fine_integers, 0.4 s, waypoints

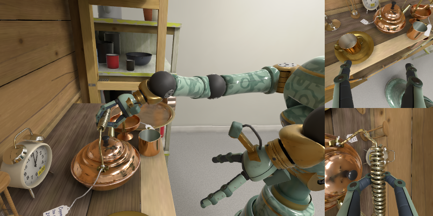R 654 43 156, 85 29 -43, 45 1 89, 0, tips 0 -6 96, 0 -1 94. L 445 211 146, 60 -35 -72, -50 -87 0, 83, tips 0 50 97, 0 -49 97. Camera 564 417 369, -13 -90 -43, -99 12 6
65387,4265,15608,14423,17514,12125,0,0,-552,9570,0,-92,9375,44540,21084,14612,26538,-7117,10659,8320,0,4989,9664,0,-4942,9698

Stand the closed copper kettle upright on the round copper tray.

65509,5207,22247,14336,17442,12178,0,0,2228,7173,0,-3084,5983,44486,21090,14642,26532,-7119,10671,8320,0,4983,9667,0,-4935,9703
